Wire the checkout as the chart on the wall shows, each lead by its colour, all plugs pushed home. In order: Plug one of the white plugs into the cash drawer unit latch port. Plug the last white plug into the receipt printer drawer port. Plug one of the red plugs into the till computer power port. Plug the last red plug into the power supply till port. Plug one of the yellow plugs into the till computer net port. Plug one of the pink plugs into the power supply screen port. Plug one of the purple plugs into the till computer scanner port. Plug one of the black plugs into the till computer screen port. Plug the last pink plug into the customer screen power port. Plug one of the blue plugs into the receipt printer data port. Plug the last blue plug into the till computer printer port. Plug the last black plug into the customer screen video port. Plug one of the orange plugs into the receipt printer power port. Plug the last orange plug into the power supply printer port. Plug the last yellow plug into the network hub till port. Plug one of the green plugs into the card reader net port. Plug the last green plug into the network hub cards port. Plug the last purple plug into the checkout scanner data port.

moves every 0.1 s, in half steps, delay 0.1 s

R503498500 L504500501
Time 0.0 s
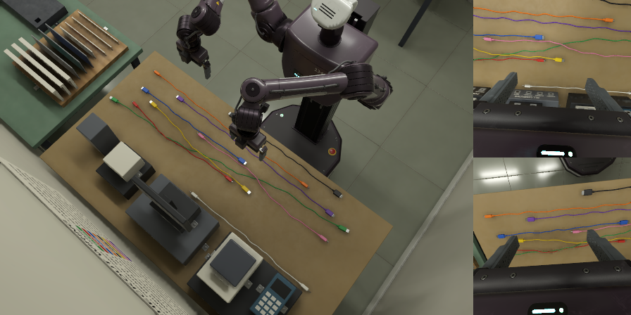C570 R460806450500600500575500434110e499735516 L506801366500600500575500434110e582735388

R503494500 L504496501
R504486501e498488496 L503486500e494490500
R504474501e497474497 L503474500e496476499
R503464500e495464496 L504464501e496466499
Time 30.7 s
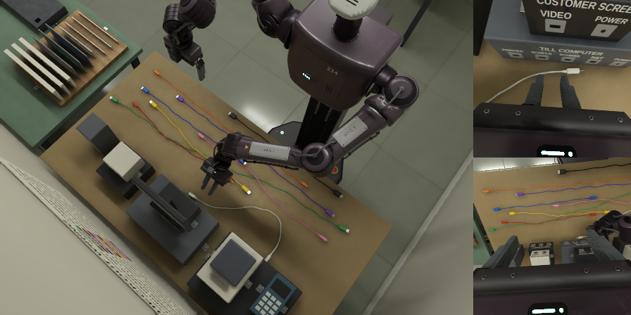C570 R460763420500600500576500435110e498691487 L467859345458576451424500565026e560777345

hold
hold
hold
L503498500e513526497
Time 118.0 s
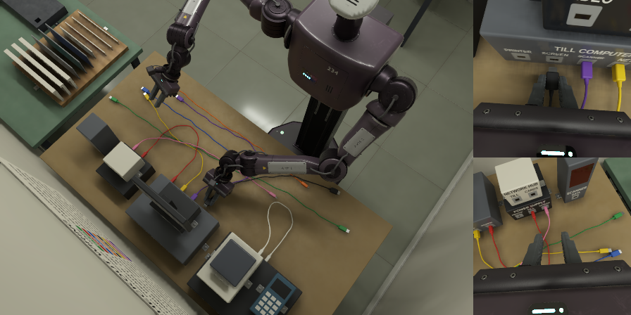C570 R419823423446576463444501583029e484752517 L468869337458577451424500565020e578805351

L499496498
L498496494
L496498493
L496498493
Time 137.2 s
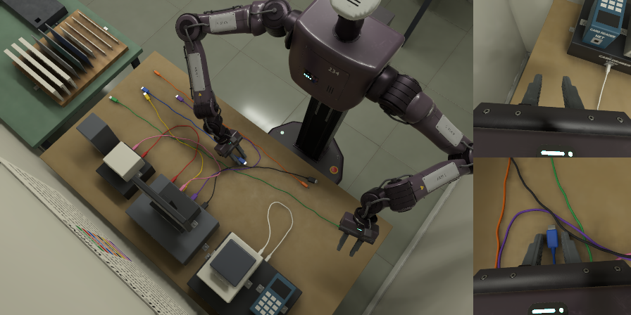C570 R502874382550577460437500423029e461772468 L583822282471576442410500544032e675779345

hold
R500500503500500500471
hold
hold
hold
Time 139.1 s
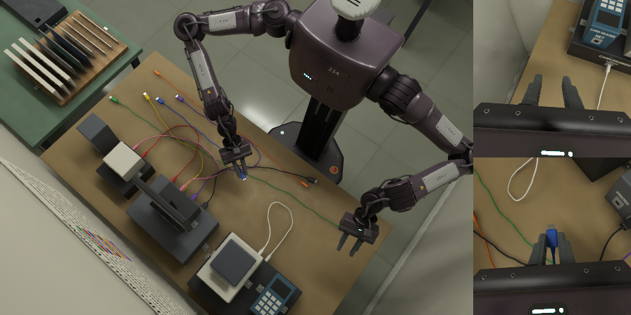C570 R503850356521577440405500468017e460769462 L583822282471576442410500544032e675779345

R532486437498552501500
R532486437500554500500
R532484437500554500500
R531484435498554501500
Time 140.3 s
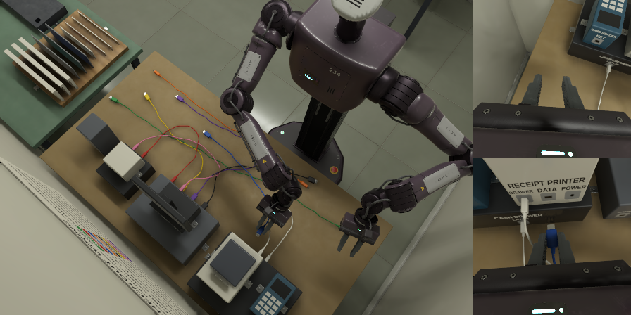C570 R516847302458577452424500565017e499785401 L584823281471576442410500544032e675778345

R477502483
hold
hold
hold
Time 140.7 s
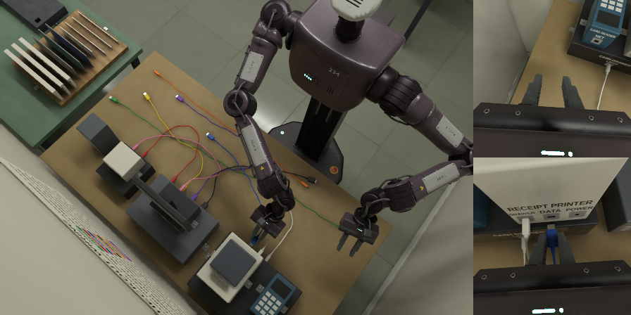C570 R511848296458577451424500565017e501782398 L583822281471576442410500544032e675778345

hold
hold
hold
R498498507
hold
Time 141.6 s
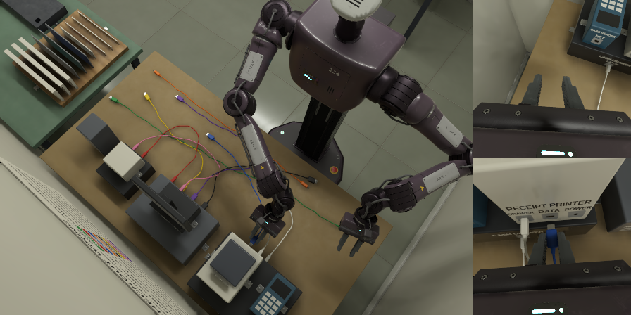C570 R511848296458577452424499565017e501782399 L583822281471576442410500544032e675778345

R495494497
R492496497
R492496497
R493496495
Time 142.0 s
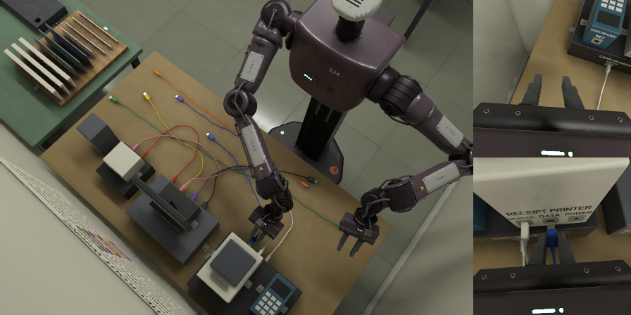C570 R509848295458577452424499565017e501782398 L583822281471576442410500544032e675778345

R495496497
R495498497
R493498495
R492496494
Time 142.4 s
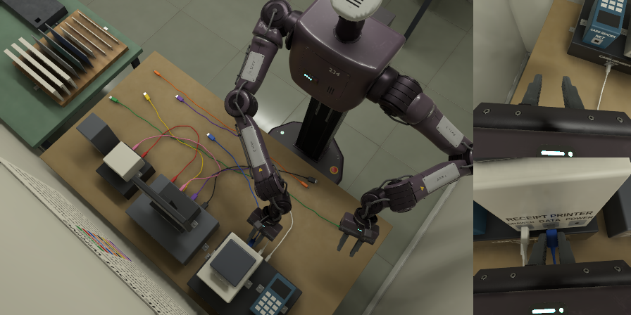C570 R508848293458577452424499565017e502781397 L583822281471576442410500544032e675778345

R490496495
R488496492
R486496491
R485496489
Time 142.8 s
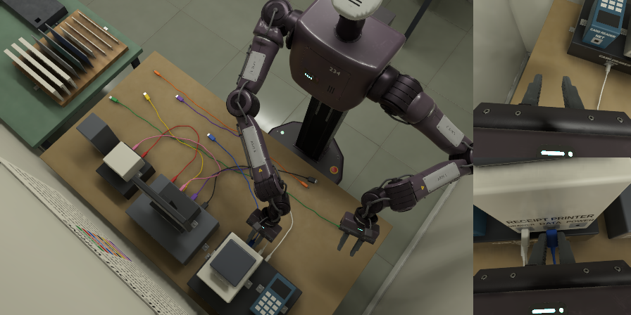C570 R508848292458577452424499565017e503780396 L584822282471576442410500544032e675778345

R482496486
R482496486
R498498501498500501500
R497498503
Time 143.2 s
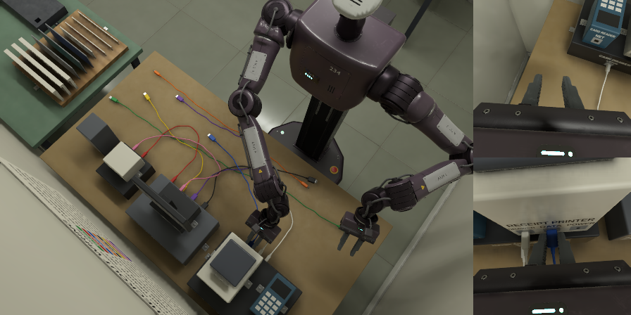C570 R507848291459578453424499565017e504779396 L584822282471576442410500544032e675778344

R497498503497500500500
hold
hold
hold
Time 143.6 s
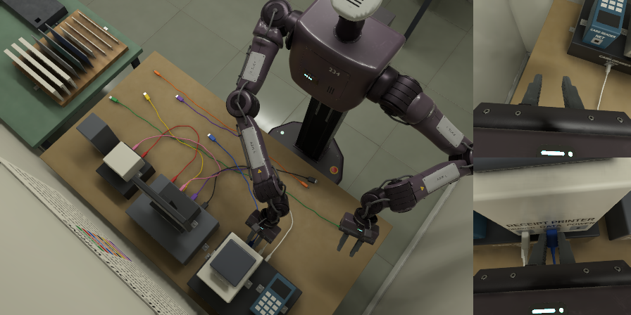C570 R507848291459577452424500565017e503780396 L583822281471576442410500544032e675778345

R500498503500500500500
hold
hold
hold
hold
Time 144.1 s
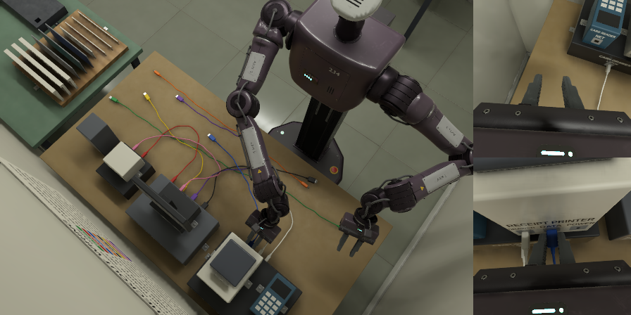C570 R507848291459578452424500565017e503780396 L583822281471576442410500544032e675778345

hold
hold
hold
R501498504500500500512
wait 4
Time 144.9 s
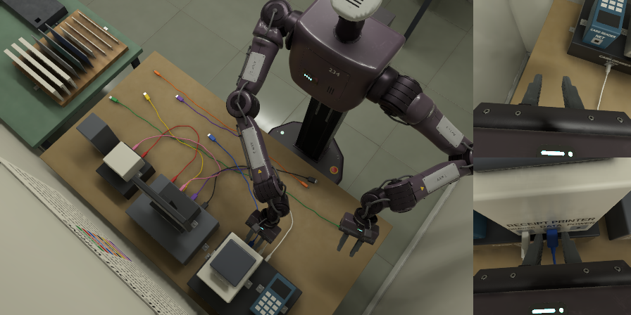C570 R507848291459578452424500565029e503780396 L583822281471576442410500544032e675778345

R508480515498500501500
R518458530
R519444552497502500500 L486502520500508500500
R513436576 L464510544500518500500
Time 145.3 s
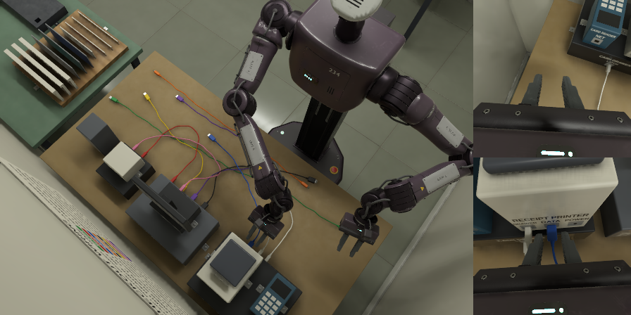C570 R510842295458577452424500565029e500780398 L583823282471576442411500545032e675778345

R484446591500504500500 L442516567500528500500
R450468597501506502500 L427520583500536500500
R430486596501506502500 L417526591500540500500
R424490596500506500500 L418528591500540500497e474538491
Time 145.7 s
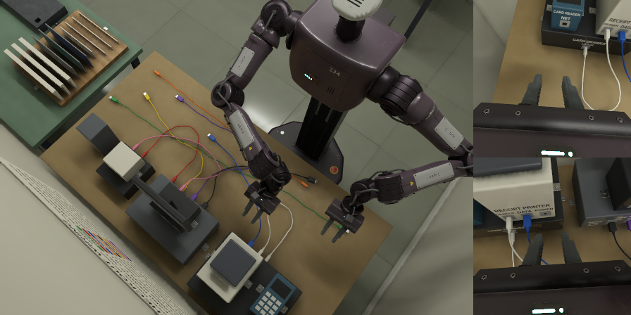C570 R504832315457576452426500567029e490787408 L569827297459576450423500564032e674778343

R438490581500506500500e439474548 L431522579498536501500
R453494565501506502500e435430525 L446514563500528503500
R460494554e447436525 L460514551501522502500
R461496553503504500500e457454533 L460514548500522500500
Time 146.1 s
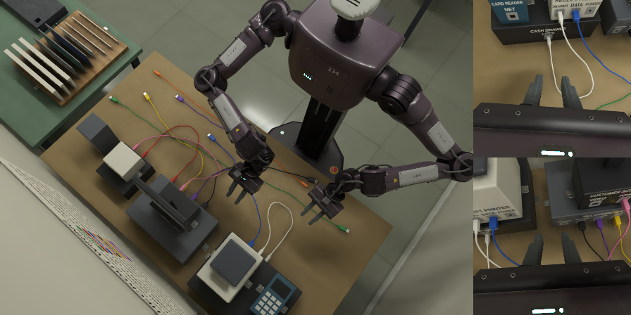C570 R491831331455576453428500570029e477782420 L555832312448576462441500581029e669786342

R449494566502506499500e450444549 L445518564500528500500
R433492585500506500500e441428573 L429524583500536500500
R426490597500506500500e445420588 L420524594500540500500
R427490599502506499500e458446601 L421524595500540500500
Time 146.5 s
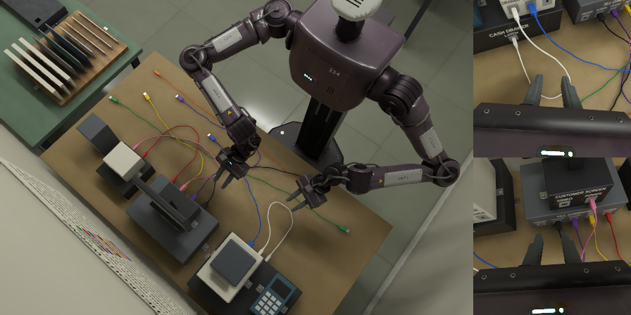C570 R479829346453576455431500572029e465769432 L541837327440576475462500592029e660796343

R428490597502506499500e473474614 L424526596500540500500
R430492596500506500500e485484625 L424528593501540502500
R430490593500506500500e496490629 L424526593501540502500
R429490595500506500500 L426526592500542500500
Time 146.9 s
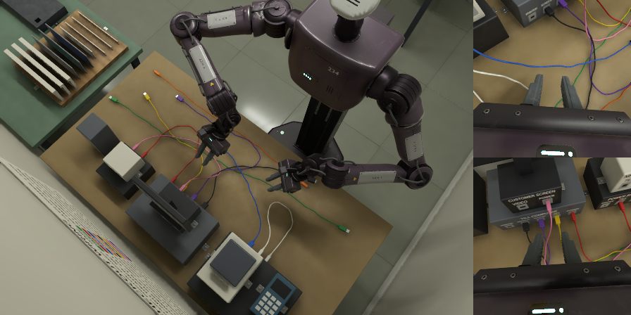C570 R462827367451576457435500576029e458761457 L523843348435576495492500600029e645808345

R429490595500506500500 L426526592500542500500
R429490595500506500500 L427526593500540500500
R430490593500506500500 L429526592500540500500e407518515
R430490593500506500500 L430526590501540502500e404512521
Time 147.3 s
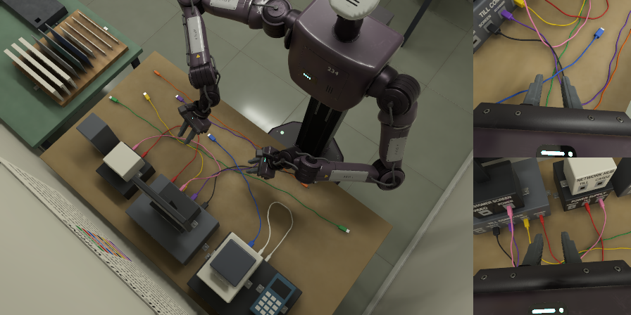C570 R445826388449576460438500579029e463757486 L506850368437577515524501597029e626815346

R430490593498506501500 L430526590503540500500e401504518
R430490593500506503500 L432526589502540499500e397496519
R430488593501506502500 L432526589500540500500e394488524
R433490591500506500500 L432526586500540500500e395480529
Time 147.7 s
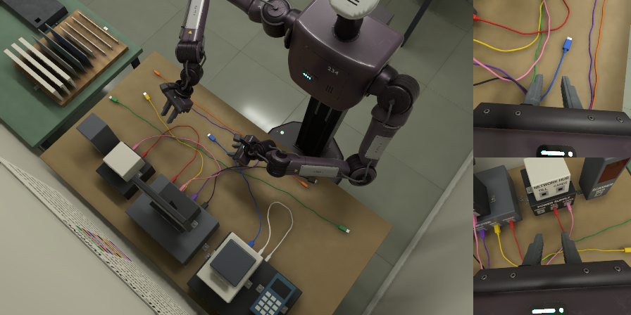C570 R429824409447576462442500581029e474752507 L489856388446577534553500585029e603816350

R447490573 L446520569500532500500
R465494552500502500500 L466512546501520502500
R484494524 L487504522501510502500
hold
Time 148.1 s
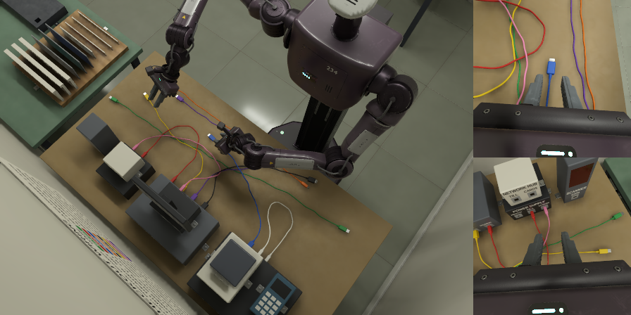C570 R417823423446576463444500583029e483749516 L478860402454577545570500572029e585812355

R504496499 L503498497
hold
hold
hold
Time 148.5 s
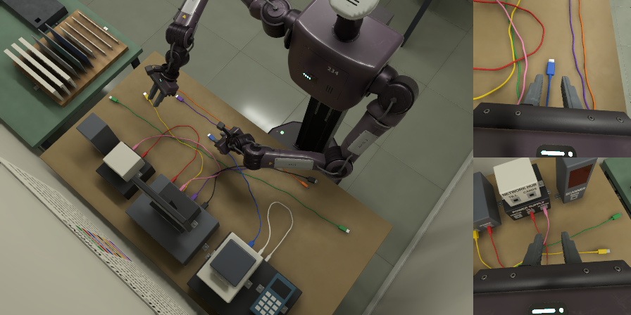C570 R418822423446576463444500583029e484749516 L478860402454576545570500571029e584811355

hold
R506498498 L503500497
hold
hold
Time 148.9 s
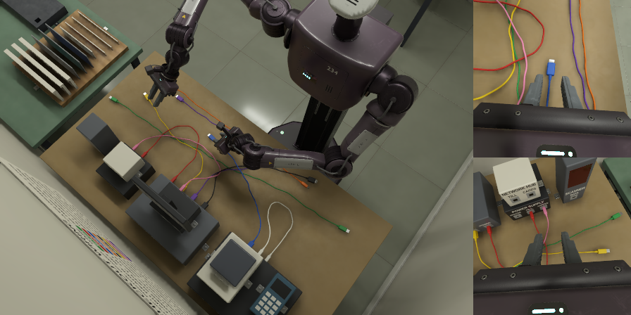C570 R418822423446576463444500583029e484749516 L478860402454576545570500571029e584811355

hold
L491518514
L476538527500502500500
L471542531e458482521
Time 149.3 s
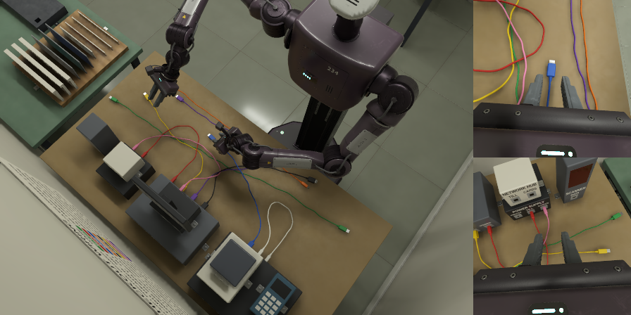C570 R418822423446576463444500583029e484749516 L476864404454576546570500571029e583811356

L474540528498502501500e457474511
L486534518e470480505
L498524504500500500500e483488502
L506514498e489492499
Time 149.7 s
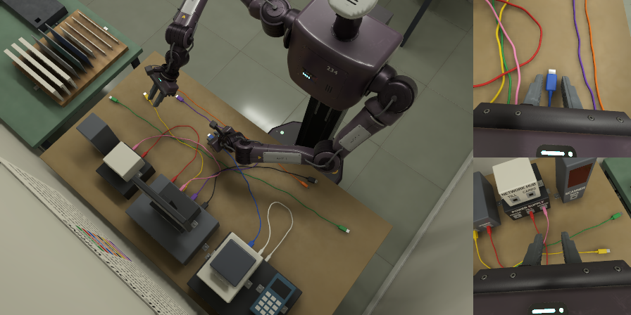C570 R417823423446576463444500583029e484749516 L470872409455577546571500570029e575807359

R506496500 L504508499e492492499
hold
hold
hold
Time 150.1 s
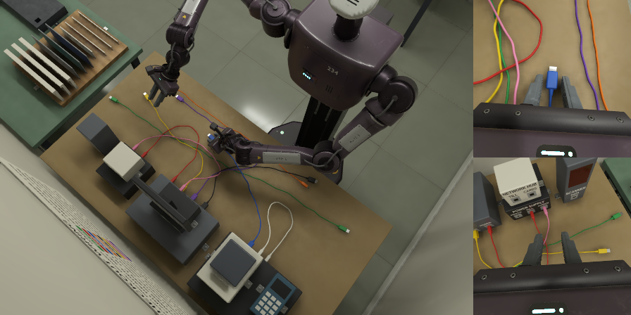C570 R418822423446576463444500583029e484749516 L471874408455577546571500570029e574806358

L503498500500500500471
hold
hold
hold
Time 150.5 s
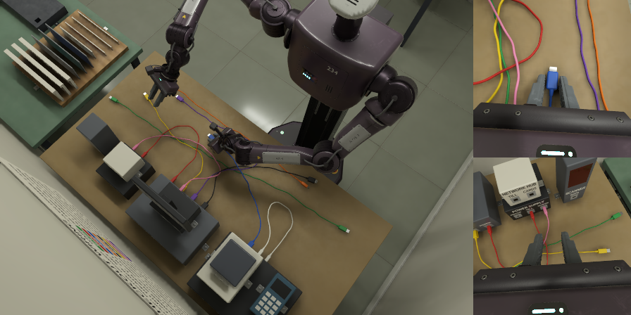C570 R418822423446576463444500583029e484749516 L470874408455577546571500570018e574806359

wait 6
L504498499
hold
hold
hold
L495472486500492500500
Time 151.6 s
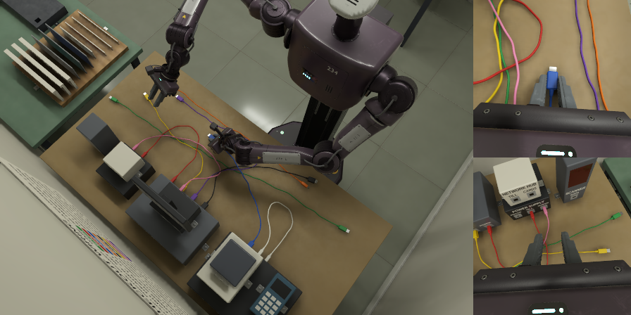C570 R418822423446576463444500583029e484749516 L471874408455577546571500570017e574806358

L488444468500482500500
L485426449500470500500
L486422438498460501500
L497436433498452501500
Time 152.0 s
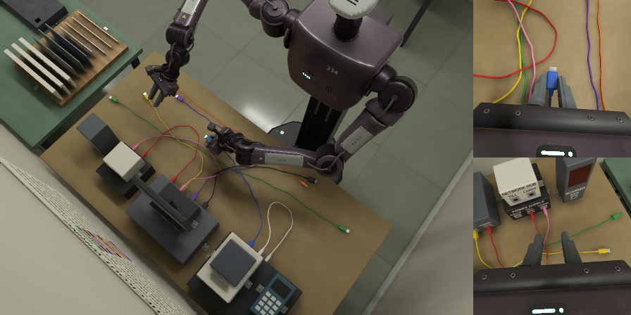C570 R418823423446576463444500583029e484749516 L468864401449577539561500579017e577806354

L510456435501448502500e542520487
L520472438501446502500e546524494
L524480439500446500500e541520496
L525484438500446500500e536516495
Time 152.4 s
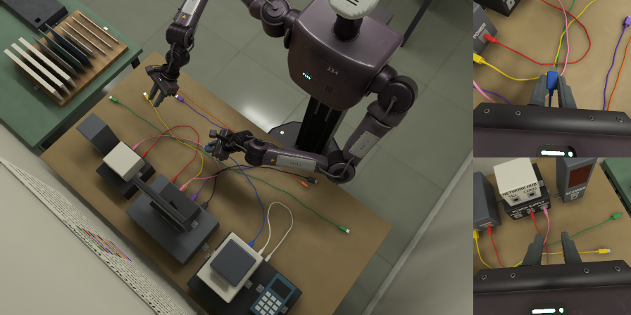C570 R418822423446576463444500583029e484748516 L469853387438577517526500596017e586810350

L527486439498444501500e529512496
L529486440497444500500
L531486438499446498500
L530488437500446500500
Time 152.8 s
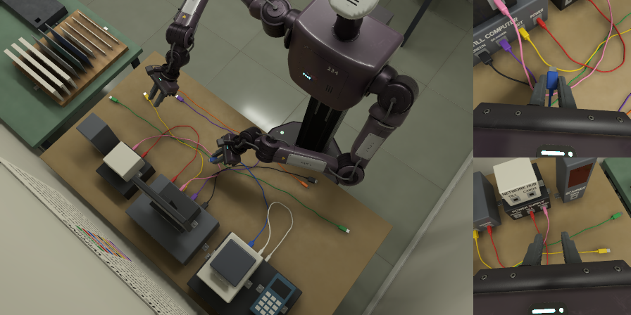C570 R418822423446576463444500583029e484749516 L475850373437577489484500599017e594813349

L530492434498446501500
L532500424498446501500
L534514414500448500500
L527536407500458500500
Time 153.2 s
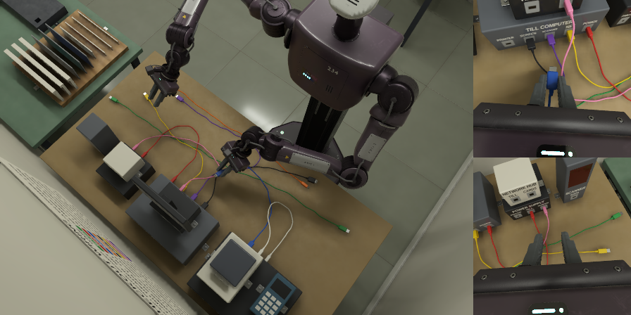C570 R418822423446576463444500583029e484749516 L481849357446576465445500583017e596811346

L515554405499468498500
L492566409499480498500
L472566423498490501500
L471552446e468494512
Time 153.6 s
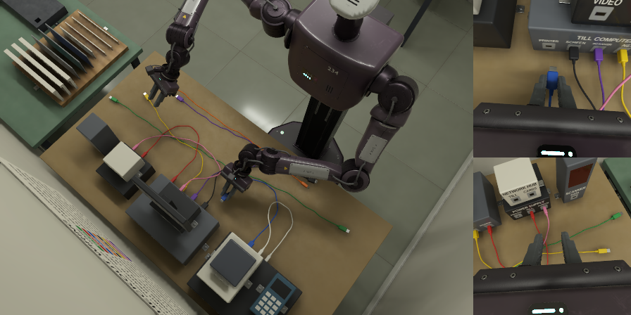C570 R418822423446576463444500583029e484749516 L484860337458577452425501567017e595809343

L478532469
L489516488
hold
hold
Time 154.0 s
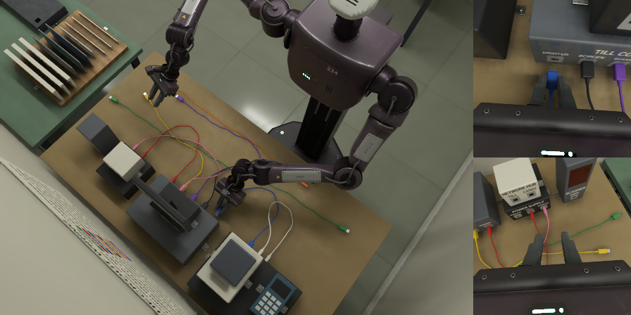C570 R418823423446576463444500583029e484748516 L479869328458576451424501565017e590808345

hold
hold
L499498498
L495498497
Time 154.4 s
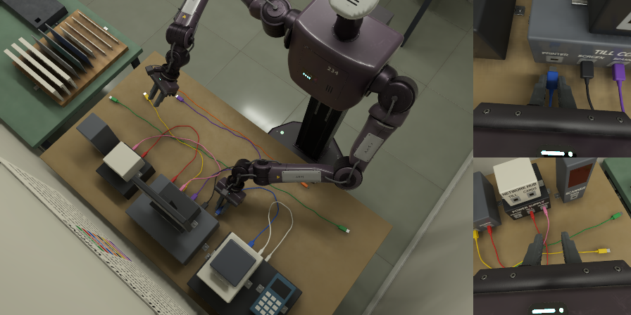C570 R418822423446576463444500583029e484748516 L478869328458576451425501566017e590808345

L495496494
L496496493
L496498493
L495498494
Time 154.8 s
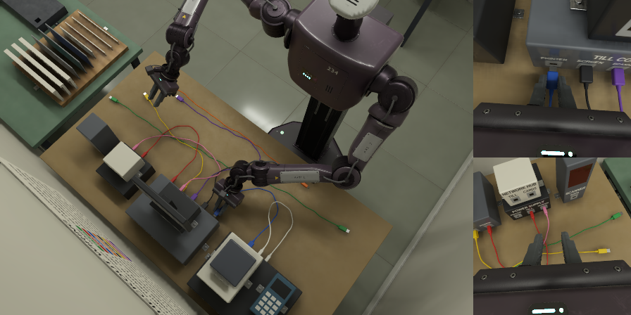C570 R418822423446576463444500583029e484748516 L477869326458576451425501566017e589807345

L496498493
L496498493
L496496493
L495496491
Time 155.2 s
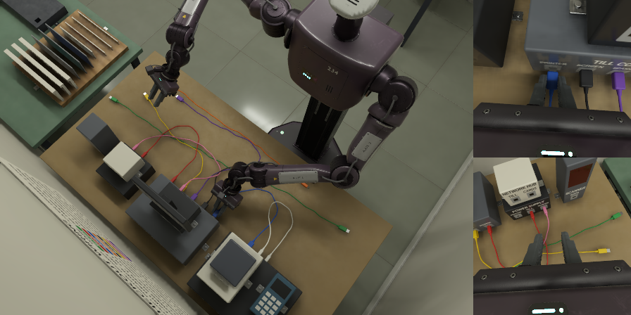C570 R418822423446576463444500583029e484748516 L476869325458577451425501566017e587807345

L492498488
L491498487
L490498485
L487498482
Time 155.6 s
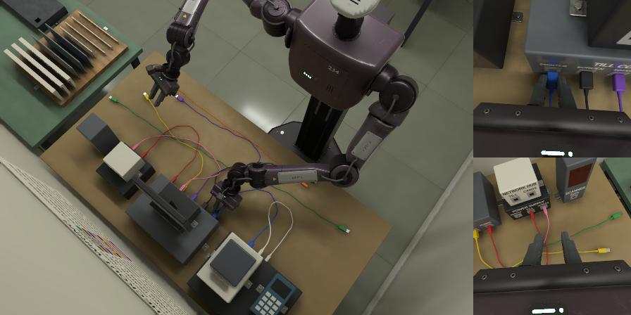C570 R418822423446576463444500583029e484749516 L475869325459577451425501566017e586806346

L488498484
L502500499500500500500
L502498499500500503500
hold
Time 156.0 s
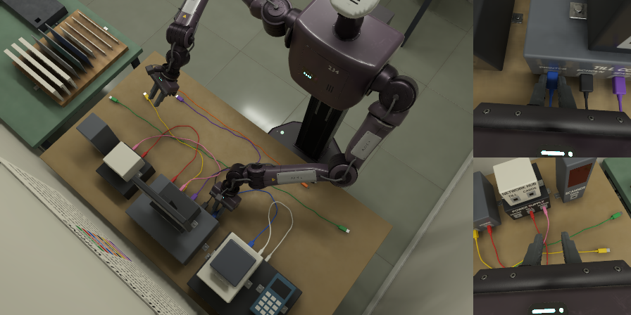C570 R418823423446576463444500583029e483749516 L474869324459577451424501565017e585806346

hold
hold
hold
L500498497498500501512
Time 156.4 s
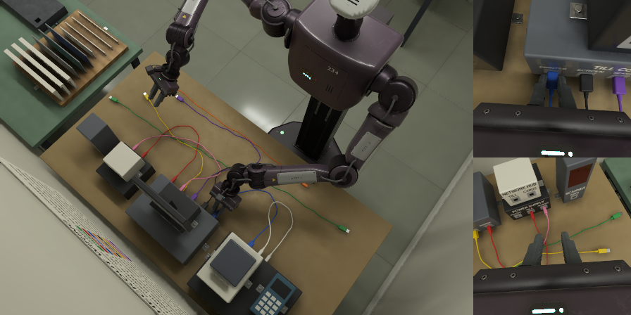C570 R418822423446576463444500583029e484748516 L474869324459577451424501566017e586806346

hold
L500496497
hold
R509498498500498500500 L505494503
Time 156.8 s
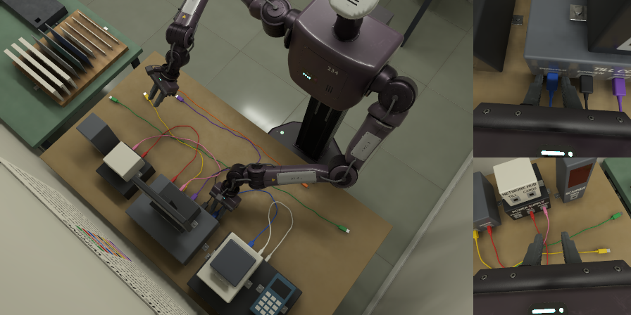C570 R418823423446576463444500583029e484748516 L474869323458577451424501565029e585806345

R533504487500488500500 L517476517
R564514473500474500500 L535454531
R593522458500462500500 L556436531501498502500
R614526448500452500500 L578428519
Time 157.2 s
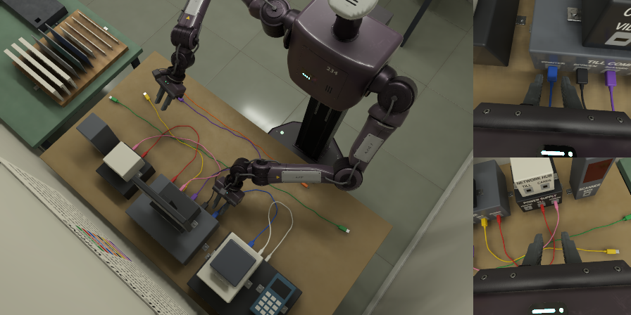C570 R427825419452576456433500574029e485748517 L479862328458576451424500565029e590807344

R621528444500448500500 L593438490500496500500
R610526449500454500500 L593458466500492500500
R567516468500472500500 L560480471e545500487
R523506490 L522494489e504486483
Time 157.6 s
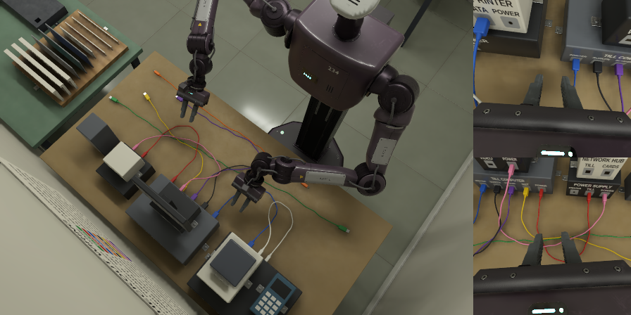C570 R451831408470576443412500547029e484747517 L498850326459576450422499563029e608810340

Le484480479
Le482478479
L503500500e480474480
Le479472479
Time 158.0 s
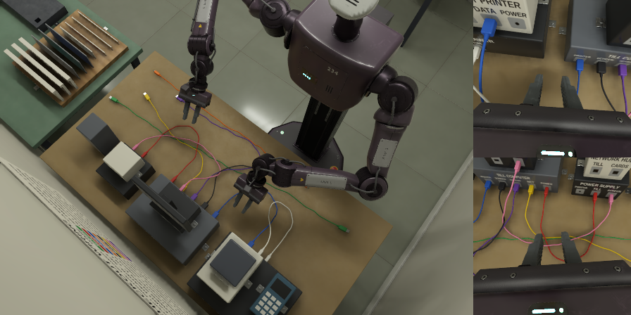C570 R452832408471576442411500545029e484747516 L498850325460576449422500562029e607806335

R507498499498498501503 L506498498e477470477
R541508483500484500500 L535488482500498500500e510480481
R586520462500464500500 L576474462502494499500e558498487
R615526449500452500500 L601468449502492499500e584506493
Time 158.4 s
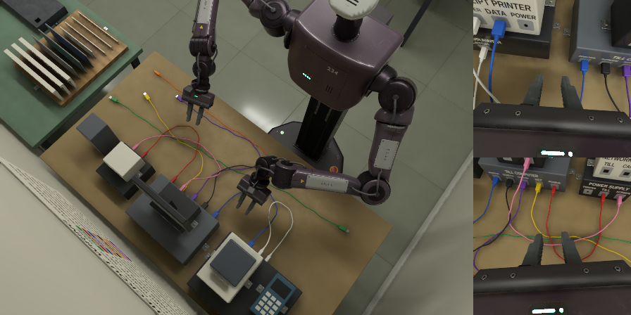C570 R458833405476576440407501537032e483747516 L503848322460576449421500561029e606800329

R624528447501448502500 L609466445500492500500e589500499
R622530448500450500500 L606468445500492500500e588494500
R621528450500450500500 L603468444500492500500e584486501
R621530453500450500500 L603466444500492500500
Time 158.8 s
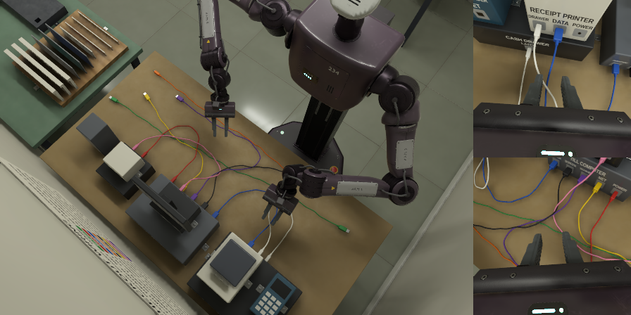C570 R485840393501576435400500499032e475752508 L526841310463576447418499557029e627799329

R621530453500450500500 L606466445499492498500
R619528454500450500500e455546406 L607466446500492500500
R619528454500448500500 L604466446500492500500
R619528454500448500500 L604466446500492500500
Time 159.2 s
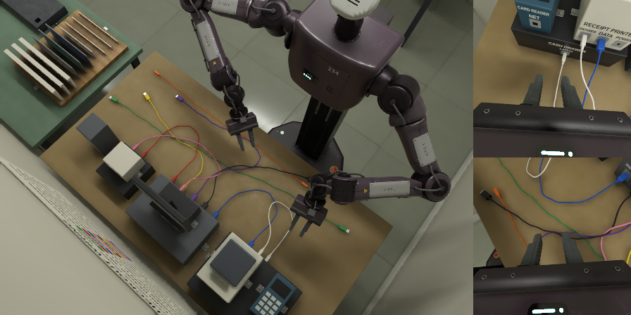C570 R511847383525576441408500461032e465763490 L549833299466576445414499552029e647790328

R619530457500450500500 L604466446500492500500
R618528458500450500500 L605466447500492500500
R616528459500450500500 L602466450500492500500
R616528459500450500500e519536358 L583470459500494500500
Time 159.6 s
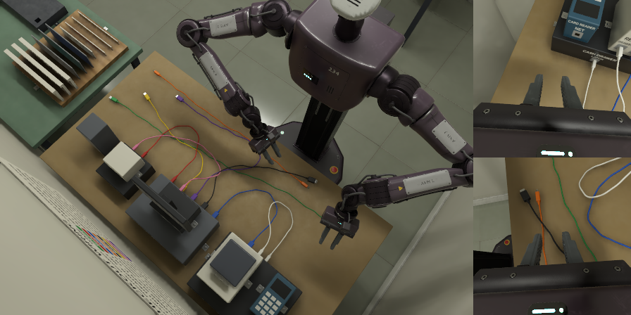C570 R538854373546576455430500428032e461774464 L573826286470576443411499546029e667765331

R615530461500450500500e534528356 L557478471
R591522468500460500500 L532488485500498500500
R564514479500472500500
R533508492500484500500 L501496504
